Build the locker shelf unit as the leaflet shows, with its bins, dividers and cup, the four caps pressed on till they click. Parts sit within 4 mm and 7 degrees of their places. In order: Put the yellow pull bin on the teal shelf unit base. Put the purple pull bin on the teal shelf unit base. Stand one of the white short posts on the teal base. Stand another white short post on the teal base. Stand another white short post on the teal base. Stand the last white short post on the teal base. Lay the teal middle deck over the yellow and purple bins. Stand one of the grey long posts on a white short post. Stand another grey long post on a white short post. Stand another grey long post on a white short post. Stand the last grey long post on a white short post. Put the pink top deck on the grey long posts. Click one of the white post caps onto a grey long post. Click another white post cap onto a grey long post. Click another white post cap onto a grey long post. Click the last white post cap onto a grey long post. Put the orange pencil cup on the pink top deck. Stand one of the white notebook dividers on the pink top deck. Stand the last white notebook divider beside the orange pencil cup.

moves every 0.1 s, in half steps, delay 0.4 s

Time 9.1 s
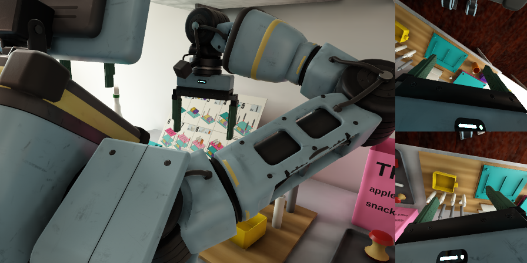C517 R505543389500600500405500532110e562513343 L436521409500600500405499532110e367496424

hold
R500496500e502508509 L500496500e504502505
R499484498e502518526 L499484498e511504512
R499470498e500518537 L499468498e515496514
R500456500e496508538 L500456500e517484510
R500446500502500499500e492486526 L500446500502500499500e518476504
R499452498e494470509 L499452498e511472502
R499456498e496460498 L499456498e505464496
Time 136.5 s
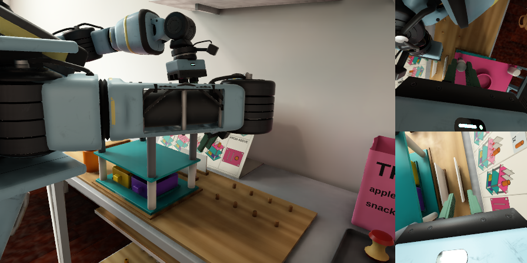C517 R507579460461587531563500578030e523521367 L499538431520597484436501423021e414498458

L500522500
L500520500
L500518500
L500522500
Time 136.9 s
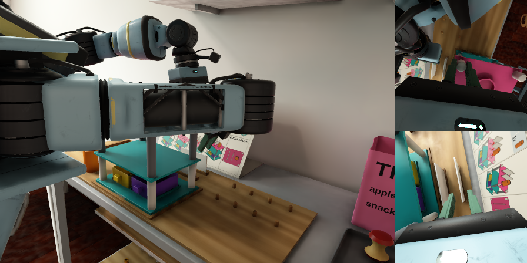C517 R507579460461587531563500578030e523521367 L500543430519597485436501423021e416501457

L500522500
hold
L500512500
L500504500
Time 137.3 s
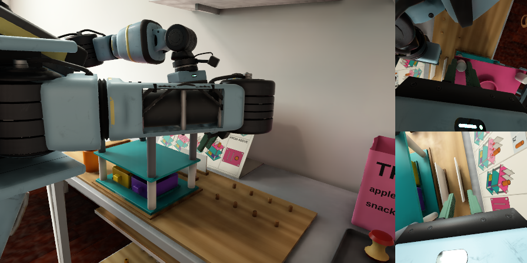C517 R507579460461587531563500578030e523521367 L500545430520597485436501423021e415502458

L501496502
L500490500
hold
hold
L500498500
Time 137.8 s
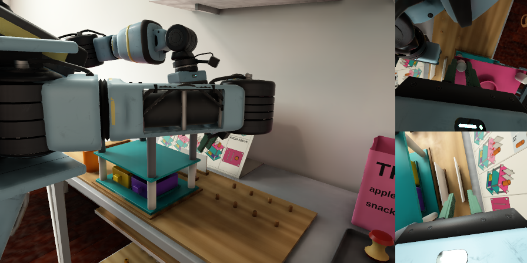C517 R507579460461587531563500578030e523521367 L500545430520597485436501423021e415503458

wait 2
L500502500
L500506500500500500523
L500506500
hold
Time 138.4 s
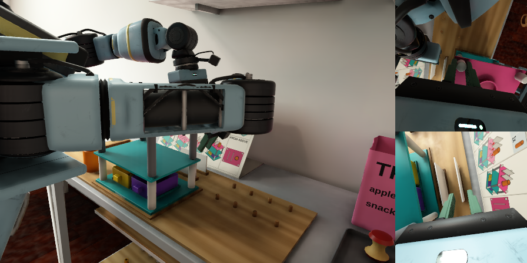C517 R507579460461587531563500578030e523521367 L500544430520597485436501423021e416502458

hold
L500498500
L500478500
L499456498
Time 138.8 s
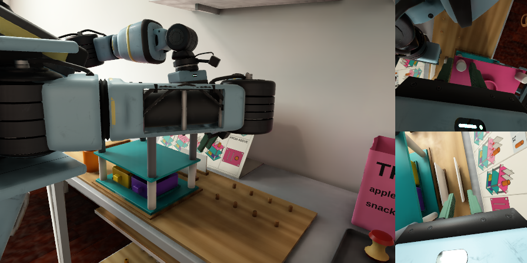C517 R507579460461587531563500578030e523521367 L500545430520597485436501423044e416502458

L494456502500502500500e498472494
L482470506501506502500e488478507
L454486515501512502500e466484538
L424496525502518503500e445496564
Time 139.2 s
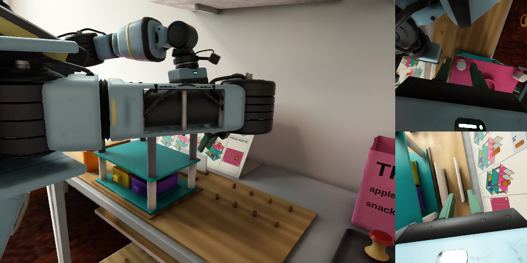C517 R507579460461587531563500578030e523521367 L500543430519597485436501423044e416502457

L398498534505528504500e431498575
L382504536508536507528
L376504538509544508500
L377508540509550508500
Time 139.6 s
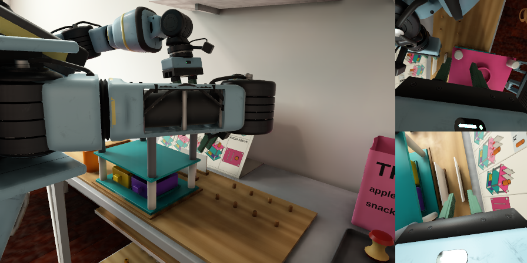C517 R508579460461587531563500578030e523521367 L493536432518597485431501427044e412497460

L377508540510552507500e417506553
L377506540512552506500e412502546
L377504540514552505500e410504540
L378506541514552505500e403512538
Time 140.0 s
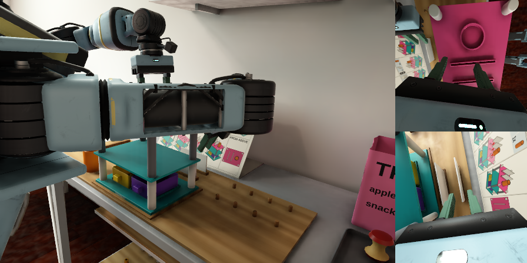C517 R507579460461587531563500578030e523521367 L469537440510599486414501449070e396497476

L380506543512548503500e400512530
L383512541510542503500e395514524
L396532535507532502500
L419556529506522501500
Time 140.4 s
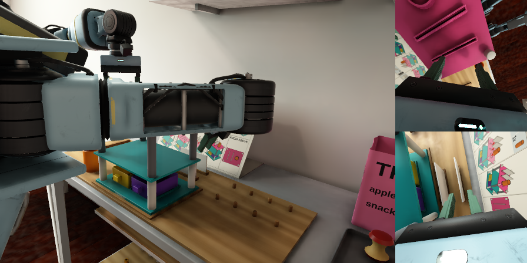C517 R507579460461587531563500578030e523521367 L443538449502600493401501485072e377499486

L450588517504512502500
L479610508
L496620501
L500614500e494554502
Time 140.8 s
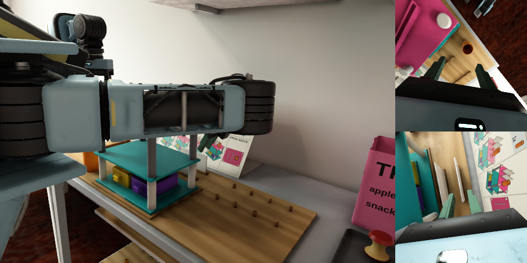C517 R507579460461587531563500578030e523521367 L422541456501600499401501511072e355503492

L500592500
L498564501
L499534498
hold
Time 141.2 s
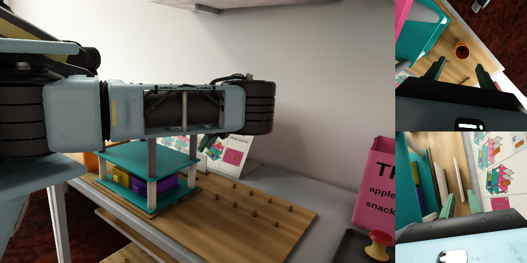C517 R508579460461587531563500578030e523521367 L415567458500600500401500517072e347515494

hold
hold
L500500500500502500500
L501504502
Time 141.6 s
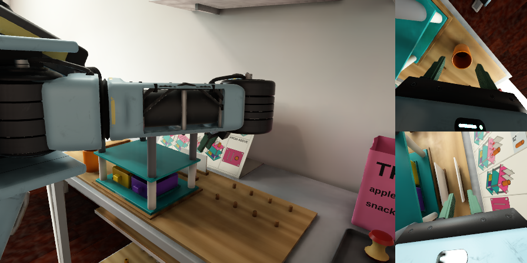C517 R507579460461587531563500578030e523521367 L415578458500600501401500517072e347522494

L500522503
L498542501
L497552502498500501500
L497550502
L498538501500502500500
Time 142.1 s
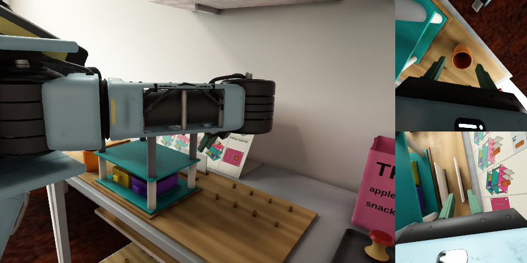C517 R507579460461587531563500578030e523521367 L415578458500600501402500517072e347523494

L500524500500502500470
L500512500
hold
hold
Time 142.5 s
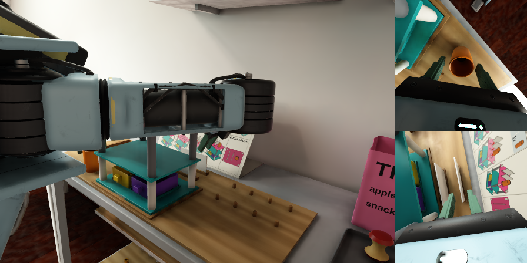C517 R507579460461587531563500578030e523521367 L414588458499600500402499518072e346528493

L500496500
L500474500e504478502
L500446500
L502414499
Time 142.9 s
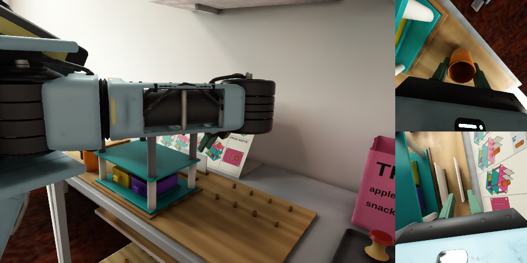C517 R507579460461587531563500578030e523521367 L414592458499600500402499518051e346530493

L500392500
L500380500500498500500
L499378498
L499376498e506430495
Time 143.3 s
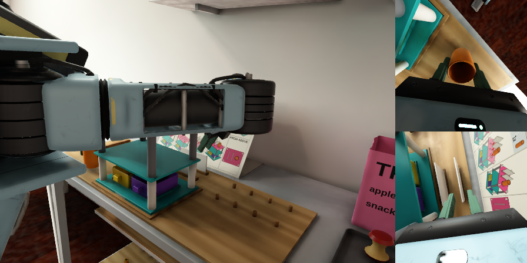C517 R507579460461587531563500578030e523521367 L414586458499600500402500518051e346526493

L502378499
L508380497500500500500
L518390491e525430486
L546418475e550424480
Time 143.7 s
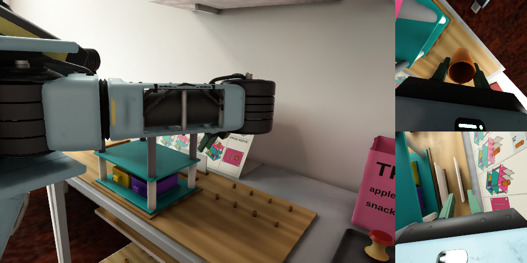C517 R507579460461587531563500578030e523521367 L414561458500600500402500517051e346514494

L576448461e582444479
L597476449e606466475
L609494445e613476467
L611502444500498497500
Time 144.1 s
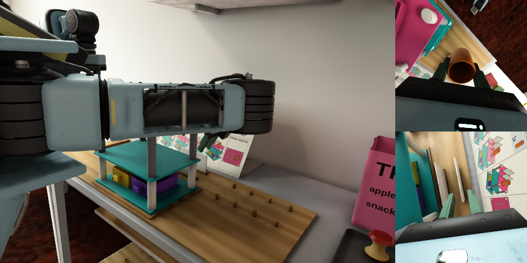C517 R507579460461587531563500578030e523521367 L416536458500600500401500517051e350499492

L612502443500498497500
L612502443
L612504443
L611504444
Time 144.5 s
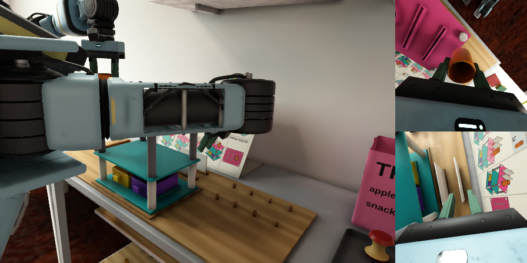C517 R508579460461587531563500578030e523521367 L432528449499600500401499517051e371490485

L603506447e586498425
L580514460e563504440
L552518476e540510463
L526514491499500498500e516510485
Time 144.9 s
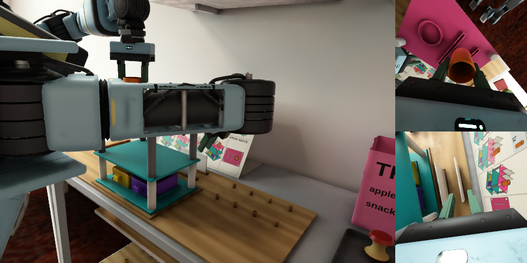C517 R507579460461587531563500578030e523521367 L456529437499600500401499516051e394488473

Le505504496
L501502502
hold
hold
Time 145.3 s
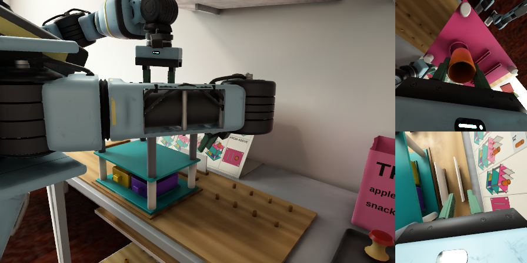C517 R508579460461587531563500578030e523521367 L477531426500600501401500516051e409489460

L499502496
L498504491
L498512491
L499520496
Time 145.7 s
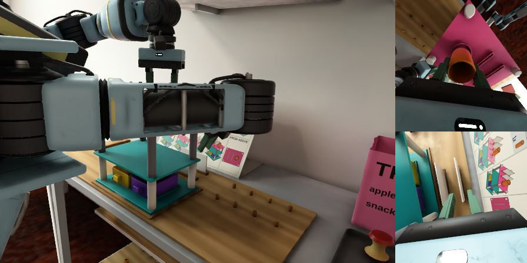C517 R507579460461587531563500578030e523521367 L478532426500600500401500516051e410490460

L500524500
L501522502
L500514500
hold
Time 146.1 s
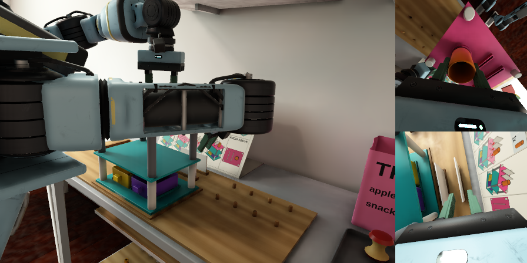C517 R507579460461587531563500578030e523521367 L478533425500600500401500516051e410490460

hold
hold
R499526498
R499550498501502502500
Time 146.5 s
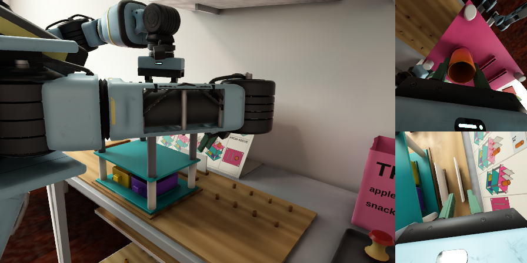C517 R507579460461587531563500578030e523521367 L478537425500600500401500516051e410492461

R499552498
R500534500500500500470 L500504500500500503519
R497516500
L500504500500500500500
R500500500
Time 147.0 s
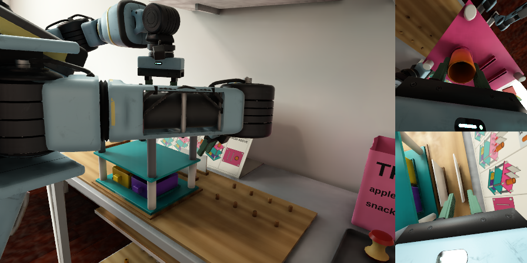C517 R507584460461586532563500577030e523523367 L477537425500600500401500516051e410492461

R500496500 L500496500
R500474500 L501472502
R500446500 L500448500e494472489
R502414499 L499436498500504500500e497464482
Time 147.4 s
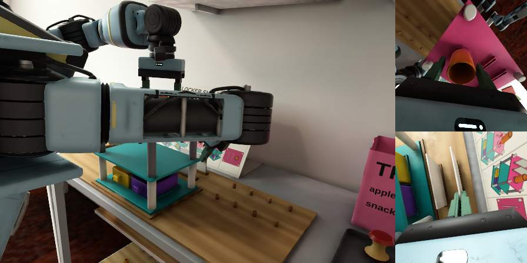C517 R507589460461586532563500577004e523526367 L478538425499600500401499516070e411493460

R502392499501500502500 L494436502500510500500e495468486
R502376499 L478452521500518500500e478478511
R500372500 L456470545500524500500
R500368503498500501500 L433484568500526500500e433492563
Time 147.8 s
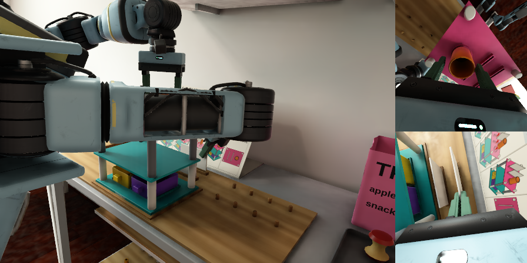C517 R507585460461586532564500577003e523523367 L478534425499600500401499516070e410490459

R493372500498502501500 L419492581500528500500e413486571
R474388495498512501500 L409496586500532500500e406496571
R453414488498526501500e496440475 L411498585500536500500e403500563
R438448484497544500500e500438460 L417502580500538500500e407498550
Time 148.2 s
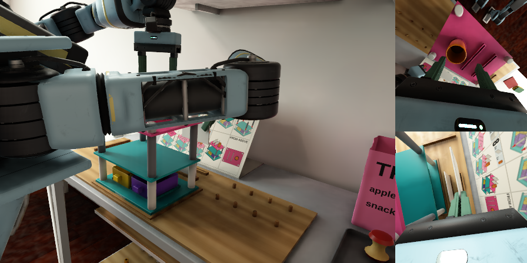C517 R508558460461586533564500577003e524511365 L473521429499600500404499528070e406485461

R430468483496560498500e496436461 L424498575500538500500e416504541
R428482481496566498500 L424500572500536503500e419512536
R432486483496568498500 L425502574500536503500e415504527
R435488484494568499500 L425500574500534500500e414504522
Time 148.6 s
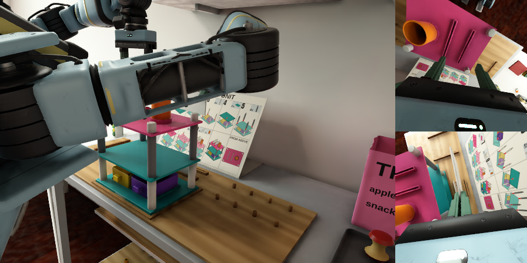C517 R503534459464586535571501571003e522499364 L455521447500600500413500550070e386484477

R436488481496570501500 L424504572500532500500e417520523
R436486481496572501500 L424510572500530500500e420528520
R429486479494574502500 L432524566501530502500
R421484475494576502500e431444545 L445534557500530500500
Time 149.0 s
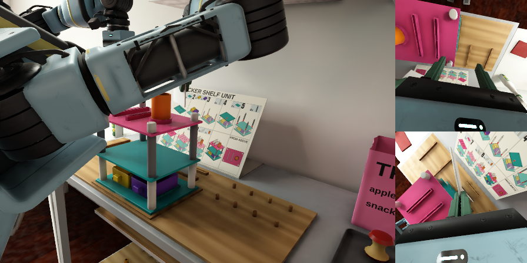C517 R488529455484588544595501532003e519485357 L438521463500600500430500572070e367485484

R414488469494572502500e442474556 L462544536500524500500
R409490466497566502500e450492563 L482544519501518502500
R420496460497544502500e468506551 L495530506501510502500
R438504457498520501500e490520537 L498512501
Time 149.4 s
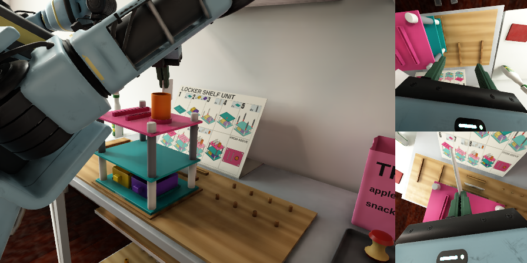C517 R473526451507590543598502480003e508469361 L422523479500600500449500586070e350490489

R452512456e505526524
R462514459e506522518
R477510472e506514511
Re504506505
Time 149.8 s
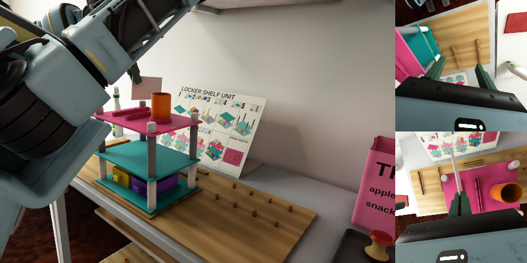C517 R456524445523591533581501441003e497465373 L417531484499600500462500592070e343496491

hold
hold
R498504501498500501500
R497508500
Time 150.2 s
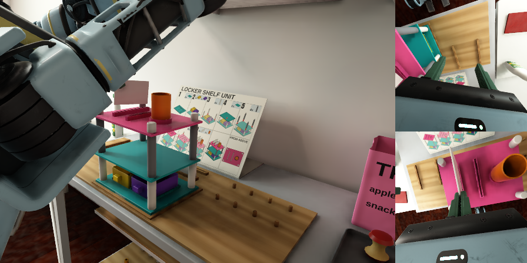C517 R447526436524592532578501437003e498470377 L417532484499600500462500592070e343496491

R497512500
R500512500
R501510502
R502508503
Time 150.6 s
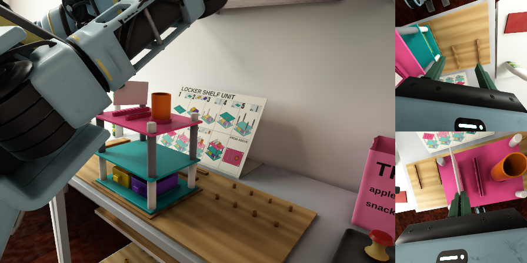C517 R446526436524592531578501437003e498470377 L417532484499600500462500592070e343496491

R505506506
R506502508502500499500
R502506503506502495500
R498510497511502492500
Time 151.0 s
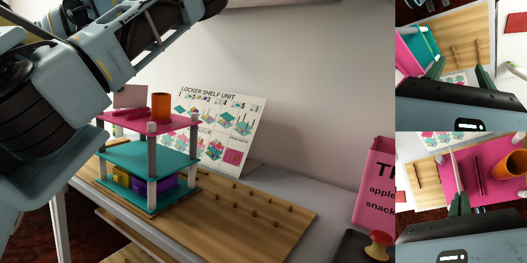C517 R446528436524592531578501437003e498471378 L417532484499600500462500592070e343496491

R494514492511500492500 L500500500
R495514494510498493500
R498514497
R499512498
